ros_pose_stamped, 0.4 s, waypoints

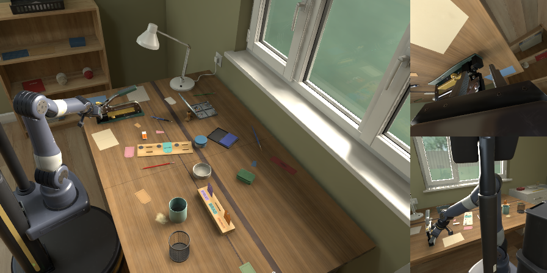R 392 291 818, 38 47 -80, -78 62 -1, 50. Base. Camera -30 -1145 1929, 49 57 -66, 79 -62 5
pose: {position: {x: 0.3918, y: 0.2907, z: 0.8178}, orientation: {x: -0.414, y: 0.854, z: 0.134, w: 0.287}}
gripper: {position: 0.0497}
base: {forward: 0.0000, left: 0.0000, turn_left: 0.000}

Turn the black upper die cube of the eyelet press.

pose: {position: {x: 0.3949, y: 0.3022, z: 0.8244}, orientation: {x: -0.408, y: 0.857, z: 0.133, w: 0.286}}
base: {forward: 0.0000, left: 0.0001, turn_left: 0.000}
